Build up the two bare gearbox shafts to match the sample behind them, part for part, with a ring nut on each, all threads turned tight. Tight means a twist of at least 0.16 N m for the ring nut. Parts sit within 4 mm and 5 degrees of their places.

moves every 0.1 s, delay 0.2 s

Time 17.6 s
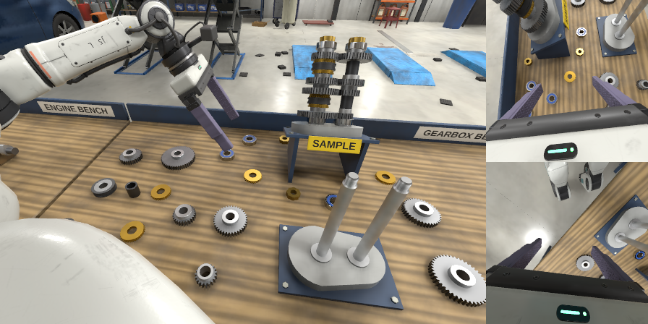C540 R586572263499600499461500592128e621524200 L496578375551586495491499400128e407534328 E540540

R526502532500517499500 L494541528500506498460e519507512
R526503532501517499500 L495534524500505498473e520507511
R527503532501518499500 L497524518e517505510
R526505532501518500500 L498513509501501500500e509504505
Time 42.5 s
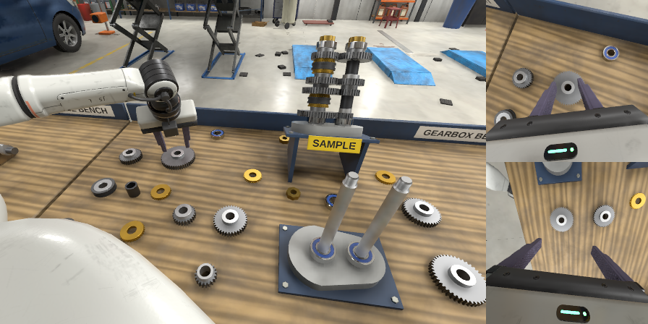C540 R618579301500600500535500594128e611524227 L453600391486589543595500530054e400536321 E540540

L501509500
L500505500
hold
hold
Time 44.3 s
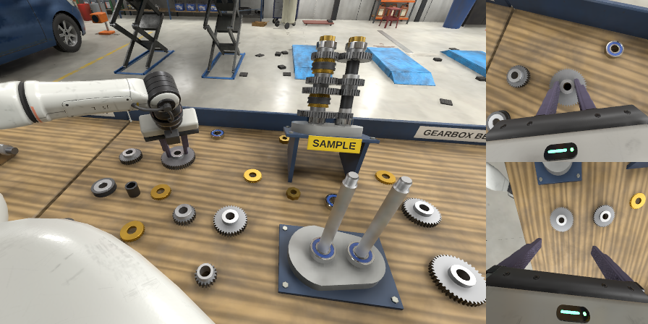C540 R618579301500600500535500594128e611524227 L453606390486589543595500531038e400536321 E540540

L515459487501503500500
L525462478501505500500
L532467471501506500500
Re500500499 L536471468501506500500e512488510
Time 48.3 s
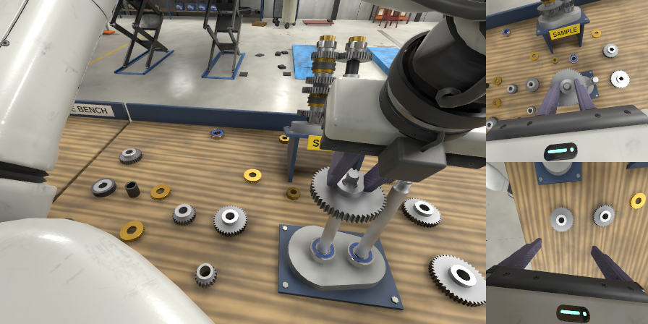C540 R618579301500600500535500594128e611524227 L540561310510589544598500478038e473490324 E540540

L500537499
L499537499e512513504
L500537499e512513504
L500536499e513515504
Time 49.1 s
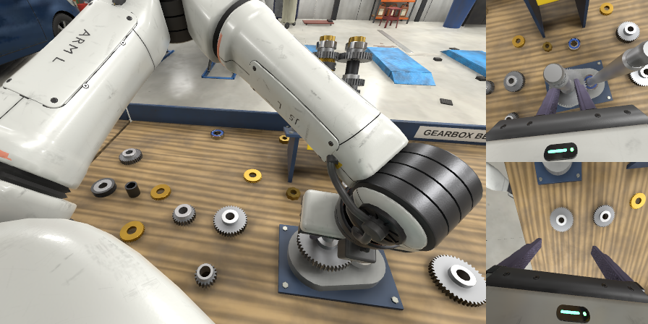C540 R618579301500600500535500594128e611524227 L540592310510589544598500478038e483502328 E540540

hold
hold
hold
hold
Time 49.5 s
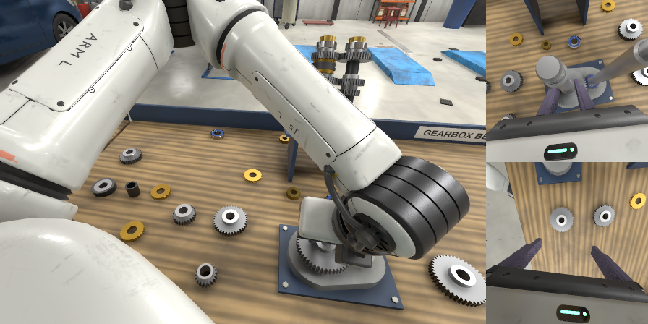C540 R618579301500600500535500594128e611524227 L541594311510589544598500478047e484503328 E540540

L499500499
hold
hold
L500500500
hold
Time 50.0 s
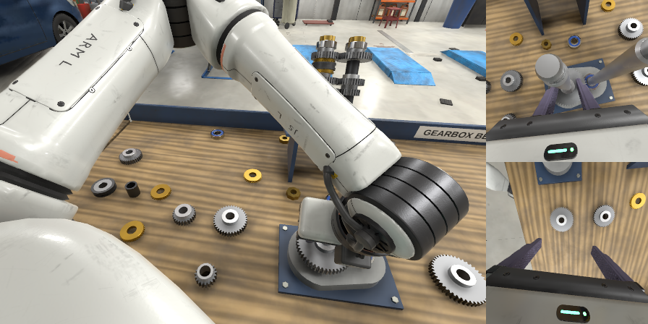C540 R618579301500600500535500594128e611524227 L540594310510589544598500478047e484504328 E540540

R493501498 L498497493
R479502493501501502500 L495491480
R466503487501501504500 L489481472
R456503483501501504500 L482472471
R451504483502501505500 L474468485
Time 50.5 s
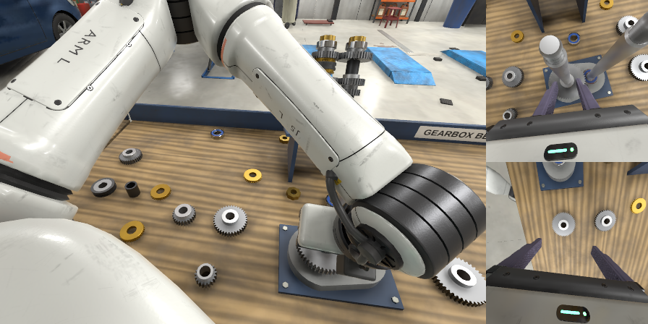C540 R612579299498600501536500593128e612524225 L539591305510589544598500478047e486502327 E540540

R449504483502501505500 L469467506
R450504483501501505500 L469469523
R449504483501501506500 L469471532
R449504484501502506500 L468473533e437501511
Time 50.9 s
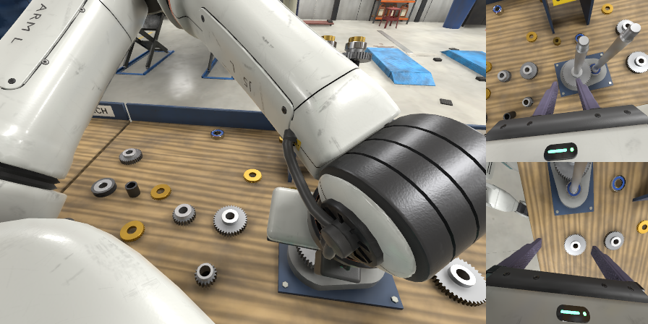C540 R590581292493600504537499593128e616527218 L528577302511589545597499478047e477495326 E540540

R449504485501502506500 L466473530e438504506
R447504489502501506460 L463472525e440507501
R447505494502500506460 L460472520e442511497
R447505498502501505460e492500518 L457472515e444514494
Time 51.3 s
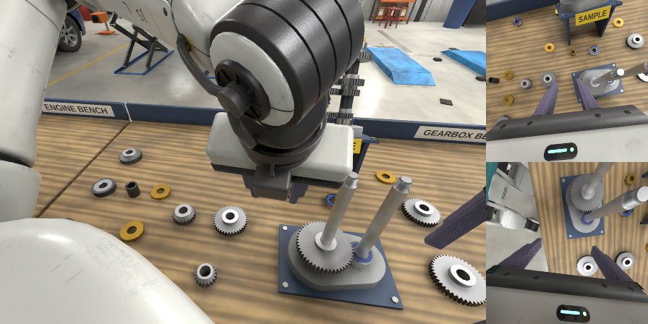C540 R565583285484598508540499592128e617529217 L511564316511589544597499478047e444497331 E540540

R447504502502501505500e489499522 L455473510e448516491
R447504505502501505460 L454473507e453518489
R447504507502501506460 L454473506e457521487
R447504508502501506479 L460478504
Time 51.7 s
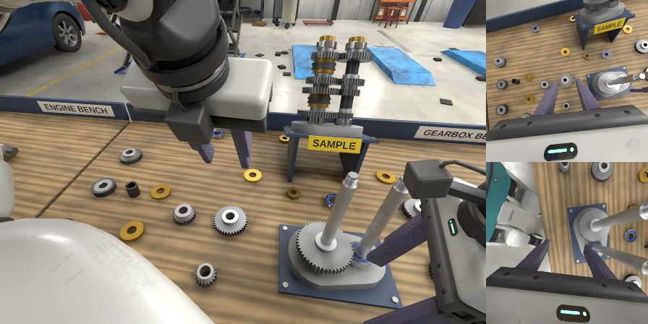C540 R545585285478597510541499591078e613529224 L494553321511589544597499477047e425502329 E540540

R448504508502501505500 L469486503
R448506509502501505500 L480493503
R449508510503501505500 L491498502
R450510512503501505500
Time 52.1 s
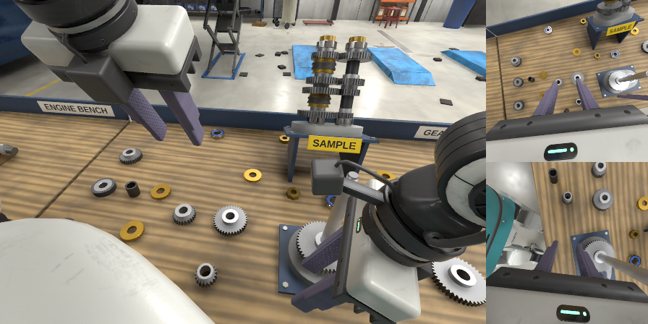C540 R522587288472595513543500590046e605531237 L479545323511589544597499478047e409511324 E540540

R451513515503501505500
R453517518503502506500
R455520520503502506500
R462519519503501504500
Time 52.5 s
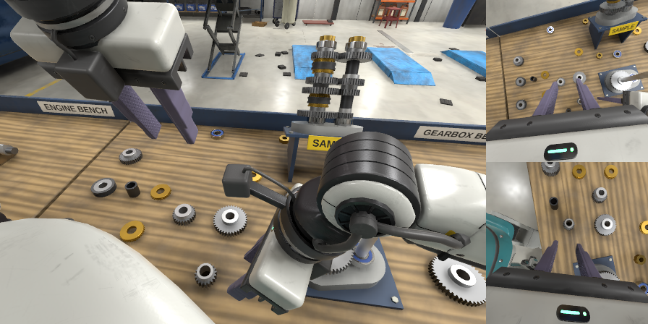C540 R497593295464592517545500590046e589536251 L478545323510589544598500478047e408512324 E540540

R470515516502501503500
R481510511502501503500
R493505505
hold
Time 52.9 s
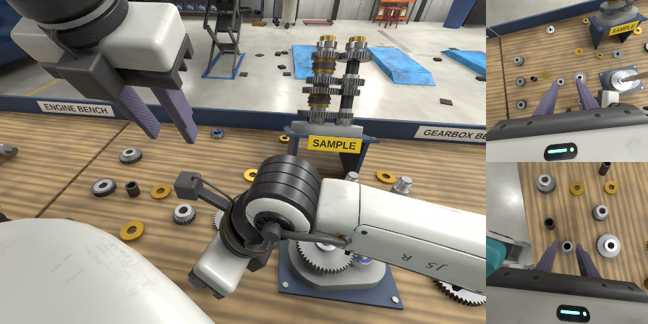C540 R484600301460590520546501589046e580540256 L478545323510589544598500478047e408512324 E540540

R501500500
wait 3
R500500500
hold
hold
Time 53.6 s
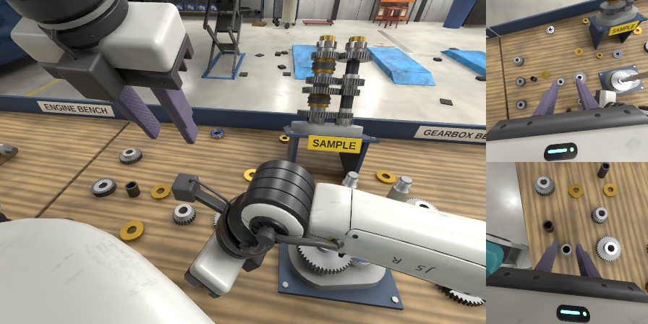C540 R484600302460589521546500589046e579541257 L478545323510589544598500478047e408512324 E540540

R500507500
R501513500
R501513500
R501509501
R500505500
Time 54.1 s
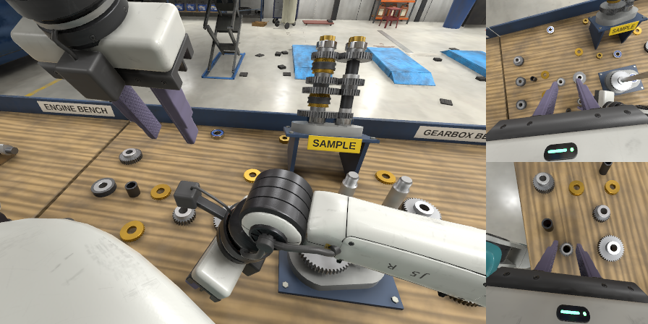C540 R484604302460589521546500589046e579543257 L478545323510589544598500478047e408512324 E540540

R500502500
hold
R500500500500500500460
R500499500500500500460
R500499500500500500460
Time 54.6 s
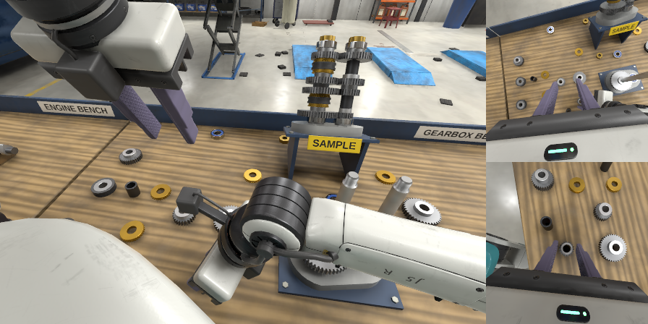C540 R484606302460589521546500589046e579544256 L478545323510589544598500478047e408512324 E540540

R500500500500500500460
hold
hold
hold
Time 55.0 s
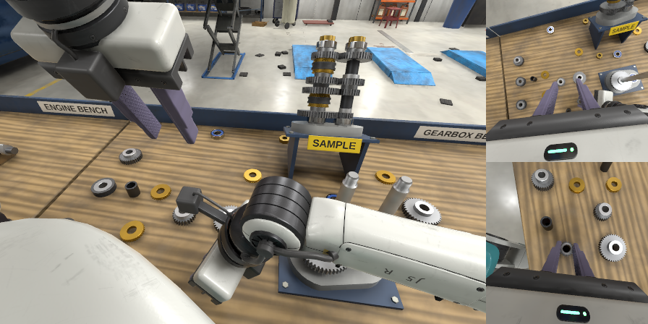C540 R484606302460589521546500589030e580544256 L478545323510589544598500478047e408512324 E540540

hold
R509491496
R518481491
R523474489
R523471491
R524464495499501500500
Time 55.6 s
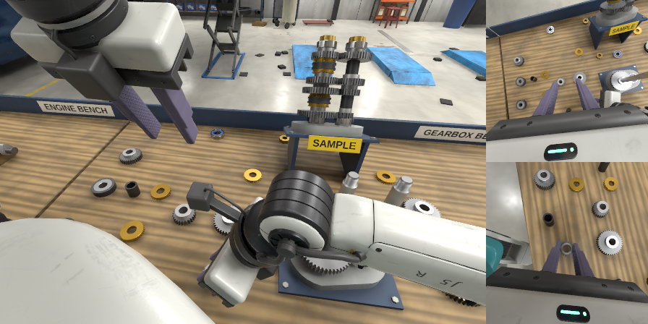C540 R489600299460589521546500589030e583542255 L478545323510589544598500478047e408512324 E540540

R524456500499502500500
R524452503500503499500
R524451504500503499500
R524450505500503500500
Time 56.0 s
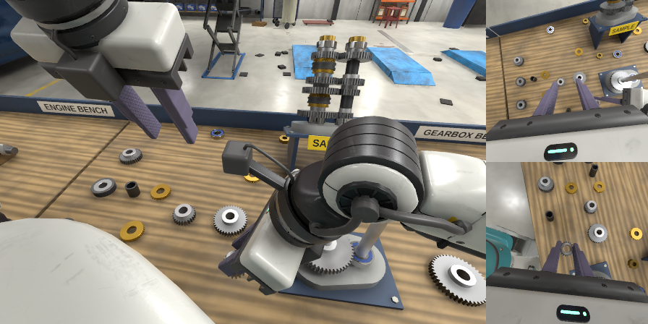C540 R499584298460589522548500588030e592534249 L478545323510589544598500478047e408512324 E540540

R524450505500503501500
R525451505500503500500
R527454505500503500500
R533459506500503500500
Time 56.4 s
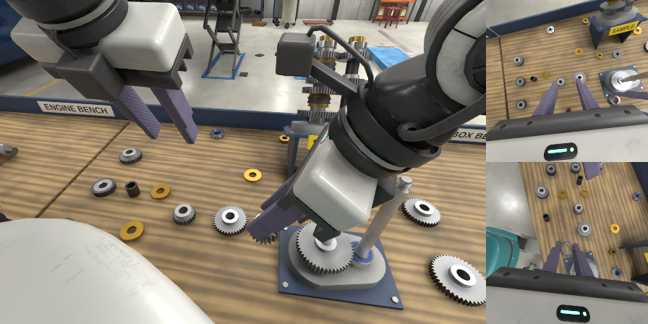C540 R510562300461589524552500585030e596524244 L478545323510589544598500478047e408512324 E540540

R541467508500504500500
R548478509500504500500
R551488510500503500500
R553496510500503500500
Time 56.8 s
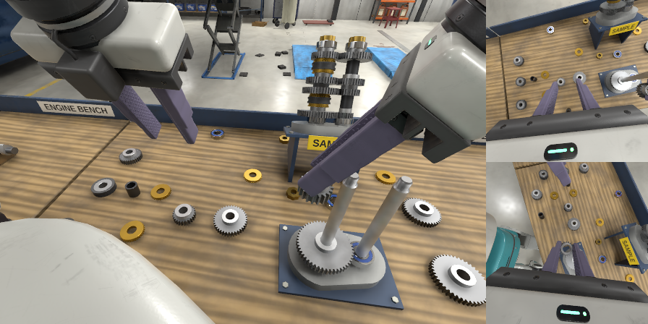C540 R526545303462589526556500583030e600517239 L478545323510589544598500478047e408512324 E540540

R552500510500503499500
R545501508500503499500
R533501506
R518501503500502500500
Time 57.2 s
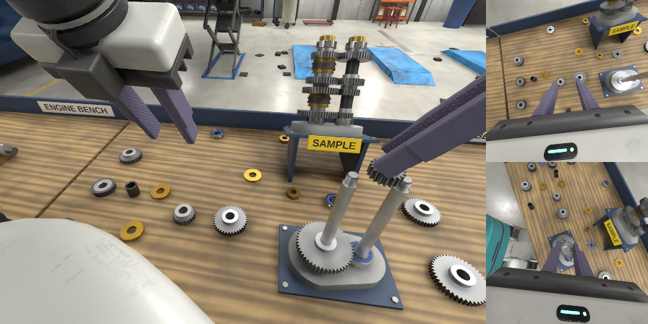C540 R549544307463589527560500580030e606519232 L478545323510589544598500478047e408512324 E540540

hold
hold
hold
hold
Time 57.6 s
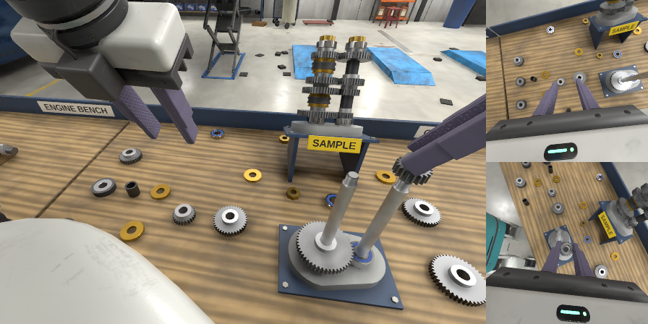C540 R555544308464589528562501579030e608520229 L478545323510589544598500478047e408512324 E540540

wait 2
R501506501
R501512501
R501516500
R501516499
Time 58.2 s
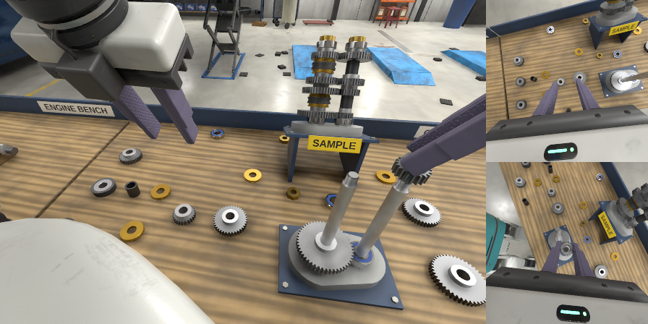C540 R555545308464589528562500579030e609520230 L478545323510589544598500478047e408512324 E540540

R500518500
R500521500
R500528500
R500535500 L500500500
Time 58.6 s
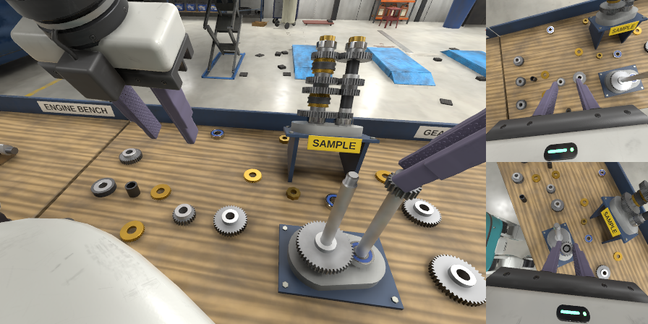C540 R556552308464589528562500579030e610525228 L478545323510589544598500478047e408512324 E540540

R500539500
R500540500e504518495
R500540500e503518494
R500539500e502517496
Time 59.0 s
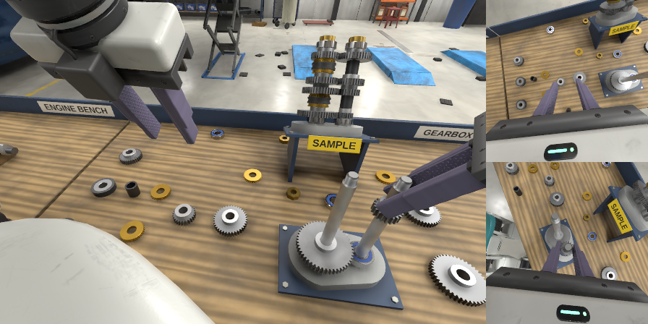C540 R556569308464589528562500579030e613535226 L478545323510589544598500478047e408512324 E540540

R500538500e501518497
R500536500
R500529500
R500519500500499499510
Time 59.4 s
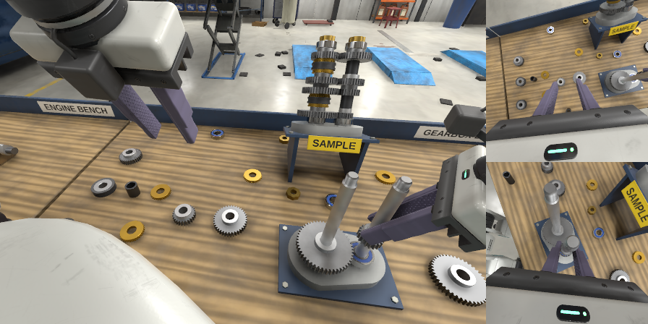C540 R556584308464589528562500579030e614541224 L478545323510589544598500478047e408512324 E540540

R500509500500500499508
R500503500500500500500
hold
hold
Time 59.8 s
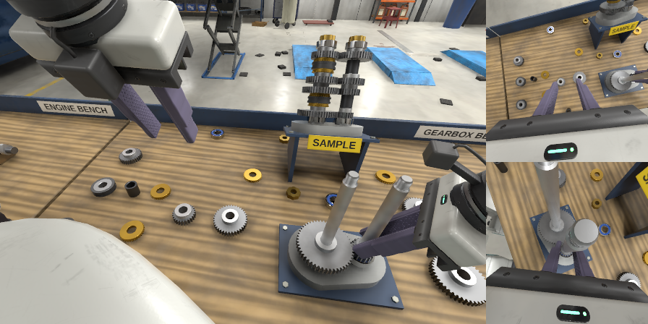C540 R556593308464589528561500579030e614545223 L478544323510589544598500478047e408512324 E540540

hold
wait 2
R511494495500501500500
R524488492500503501529
R533486501501509501500
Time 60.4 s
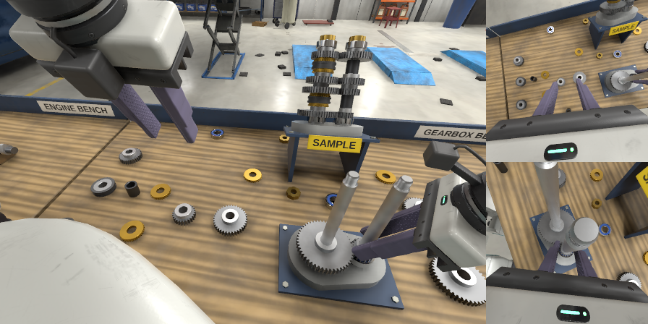C540 R556593308464589528561500579038e614545223 L478544323510589544598500478047e408512324 E540540

R535489516502514502500
R530495529503516503500
R525501536503517502500
R521503539503517502500
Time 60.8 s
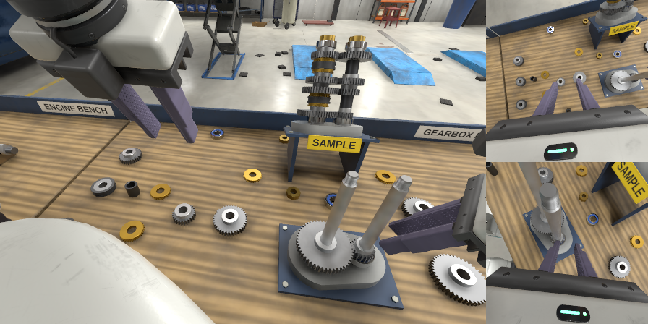C540 R570588311467588535573500569049e616544218 L478544323510589544598500478047e408512324 E540540

R520503540503517502500
R520503540504517501500
R520503540504518501500
R520503540504518501500
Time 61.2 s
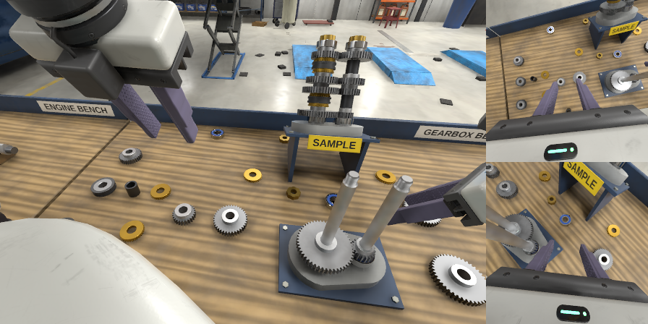C540 R578589325473585545586501551067e614544223 L478544323510589544598500478047e408512324 E540540

R520503540504518500500
R520504540505517500500
R519505539505517500500
R518510537504518500500
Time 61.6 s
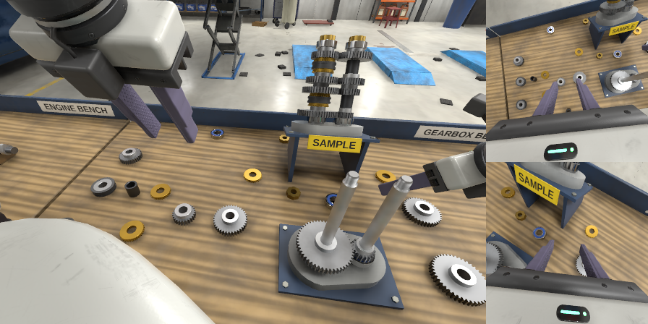C540 R588590345486582555597501524067e606544234 L478544323510589544598500478047e408512324 E540540

R518513536504518499500
R517517534505518499500
R515520531505517499500
R512520524504514499500
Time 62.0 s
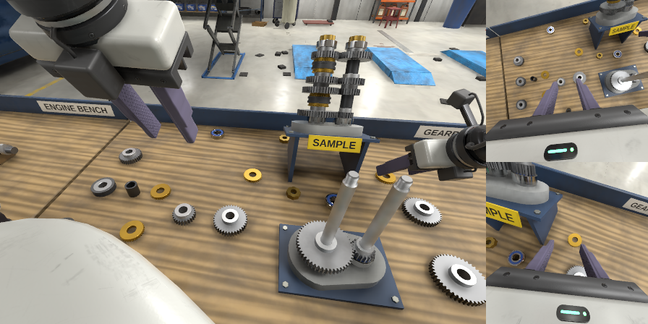C540 R597595361501579562600500498067e596545245 L478544323510589544598500478047e408512324 E540540

R509515518503510499500
R505509510502506499500
hold
hold
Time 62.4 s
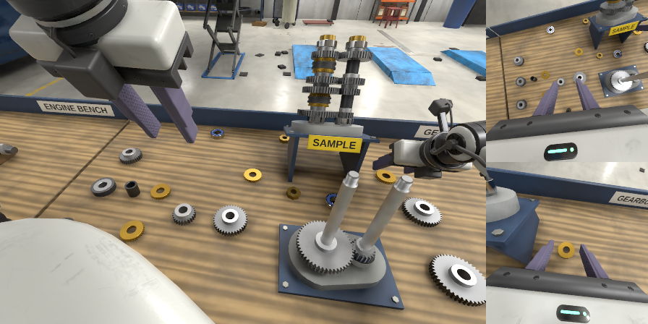C540 R601602369512576564598501481067e588547251 L478544323510589544598500478047e408512323 E540540

hold
hold
hold
hold
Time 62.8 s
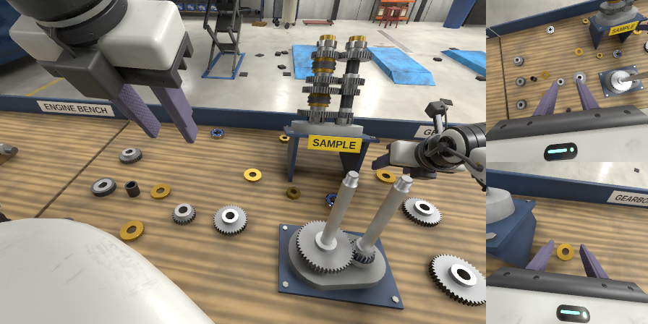C540 R602603370514575564598500479067e587548252 L478544323510589544598500478047e408512324 E540540

R500507500
R500514500
R500514500
R500509500
R500505500
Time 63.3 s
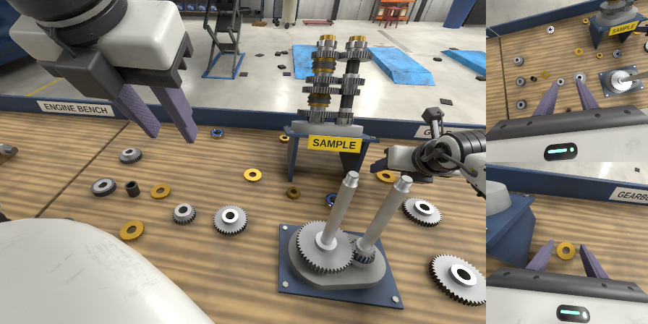C540 R602606370514575564598500479067e586549252 L478544323510589544598500478047e408512323 E540540

hold
hold
R500500500500500500460
R500500500500500500460
R500500500500500500460
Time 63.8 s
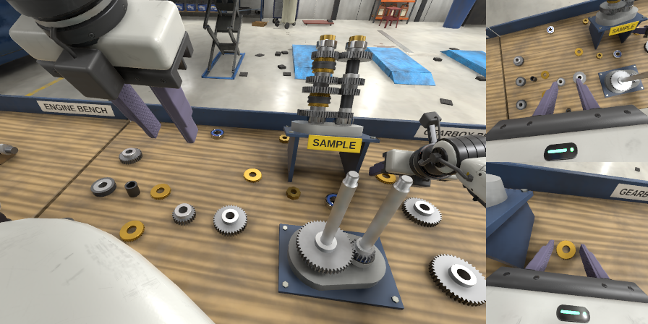C540 R602608370514575564598500479067e585550252 L478544323510589544598500478047e408512324 E540540

R500500500500500500460
R500500500500500500490
R500500500500500500490
R500500500500500500490
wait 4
R498491492
R496482483
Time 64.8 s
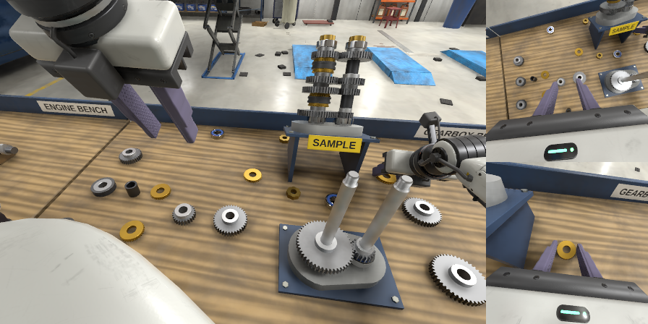C540 R602608370514575564598500479049e585550252 L478544323510589544598500478047e408512324 E540540

R495477476
R492475475
R485471475499499501500
R478468475499498500500
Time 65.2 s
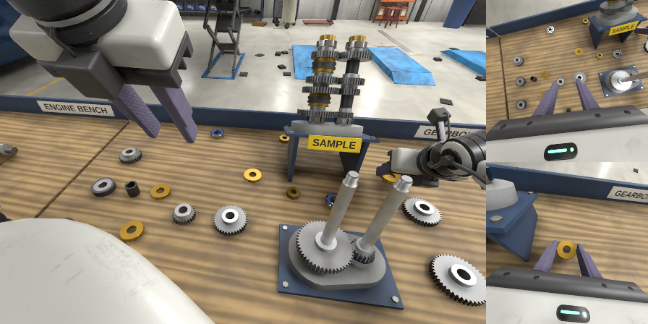C540 R600602364514575564598500479049e595548245 L478544323510589544598500478047e408512324 E540540

R473465475500497500500
R471465476
R470464476499497501500
R470464476499497500500
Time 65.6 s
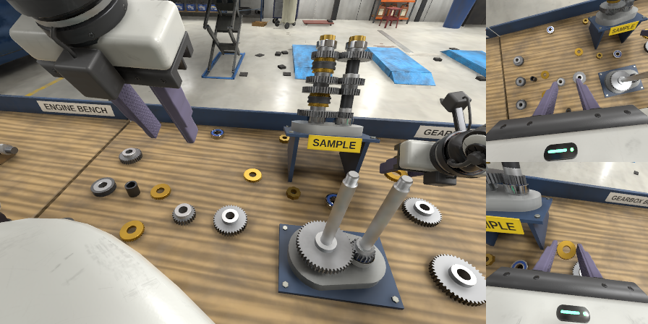C540 R592589353513575565598500481049e604542237 L478544323510589544598500478047e408512324 E540540

R470464476500497500500
R470464476500497501500e503477495
R470464476
R470465476499498500500
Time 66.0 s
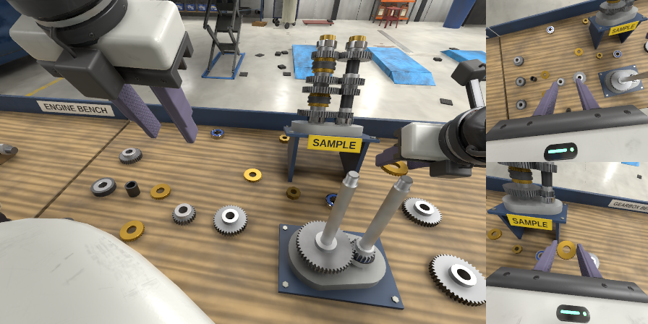C540 R579574343510575565599500485049e608535233 L478545323510589544598500478047e408512323 E540540

R469465476499497500500
R468466475500497500500
R466470473500497500500
R464475471500497500500
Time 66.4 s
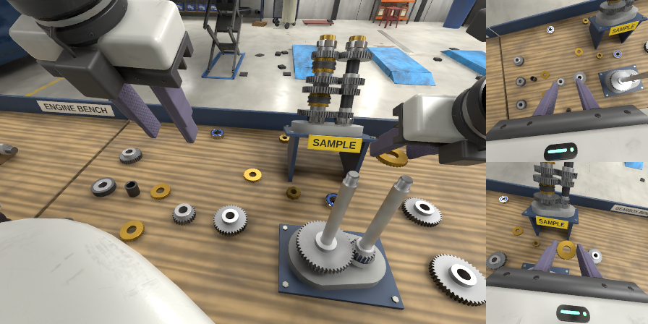C540 R566559332508576565599500488049e608525232 L478544323510589544598500478047e408512324 E540540

R462482470500497500500
R462489470499497500500
R467495474499498501500
R476498481500498501500
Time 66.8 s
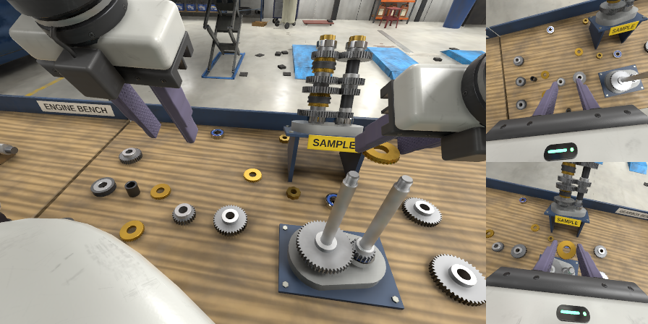C540 R551548320505575566600500492049e606518232 L478544323510589544598500478047e408512324 E540540

R487500490
hold
hold
hold
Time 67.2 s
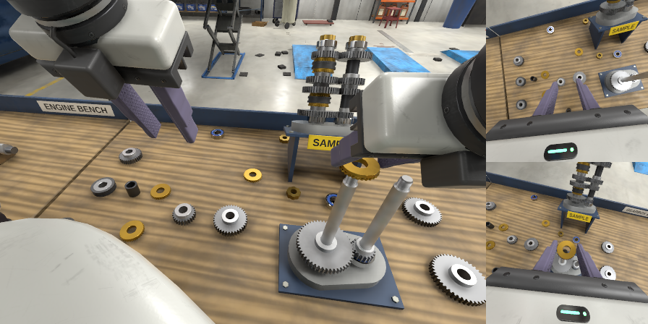C540 R541547311503575566600500495049e603515234 L478544323510589544598500478047e408512324 E540540

hold
R499507500
R499513500
R500516500
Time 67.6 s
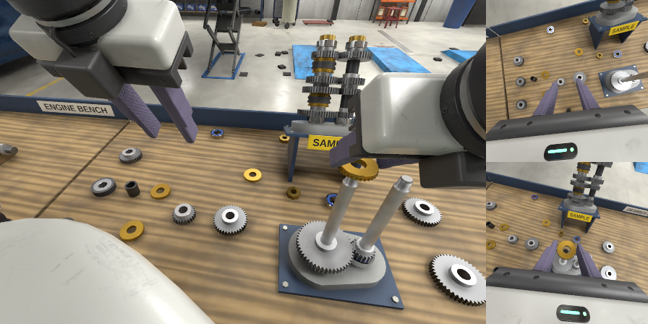C540 R540547311503575566600500495049e603515234 L478544323510589544598500478047e408512324 E540540

R501517500
R500520500
R500524499
R500535500
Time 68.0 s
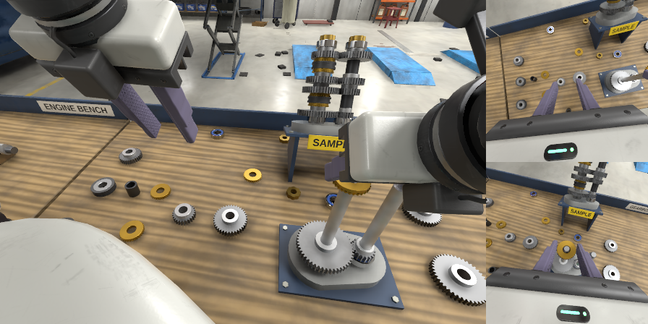C540 R540554311503575566600500495050e604518235 L478544323510589544598500478047e408512324 E540540

R500540500
R500542500e501518502
R500542500e503519500
R500541500499500500500
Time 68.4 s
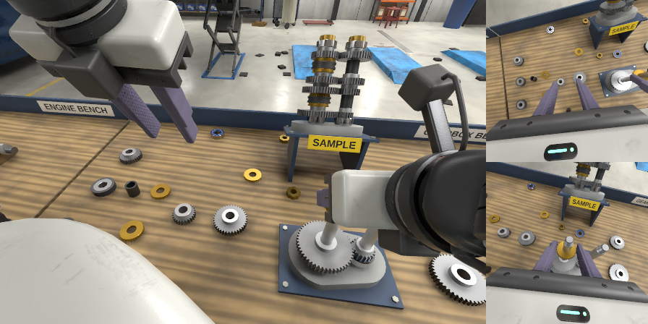C540 R540569311503575566600500495049e606526235 L478544323510589544598500478047e408512324 E540540

R500539500
R500531500
R500521500499500500510
R500510500499500500509
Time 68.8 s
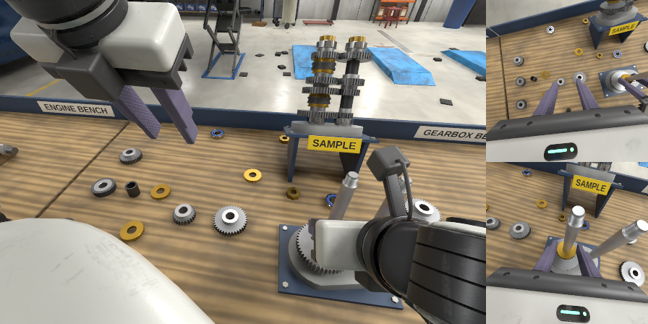C540 R540587311503575566600500495049e606536235 L478545323510589544598500478047e408512324 E540540

R500504500
hold
hold
hold
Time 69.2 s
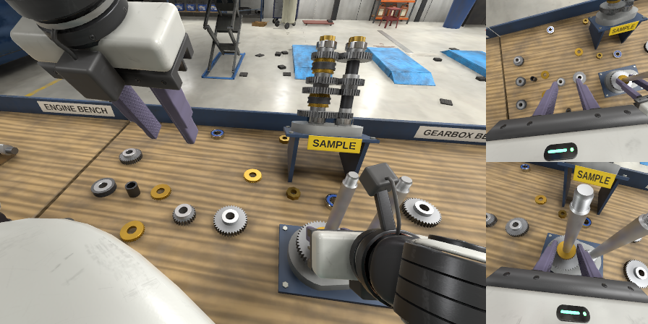C540 R540591311503575566600500495052e606539235 L478545323510589544598500478047e408512324 E540540

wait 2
R496493486500498500500
R490487473501495500487
R479488471501490500500
R468493476501485500500e501493500
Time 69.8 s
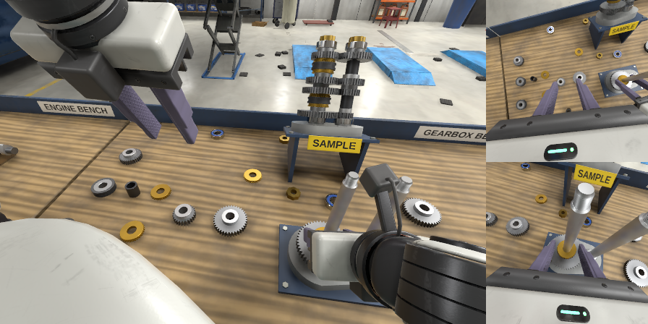C540 R539590309502576565600500496058e607538234 L478545323510589544598500478047e408512323 E540540

R463497485501482500500
R462501492501481500500
R462503496501480501500
R462504498501480501500
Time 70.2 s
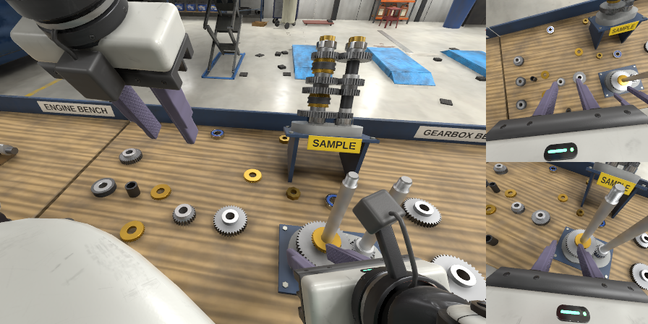C540 R527586299489574566599500516045e607536234 L478545323510589544598500478047e408512324 E540540

R462504499501481501500
R462504498501481501500
R463504498501481501500e491502510
R463504498501481501500e490500511
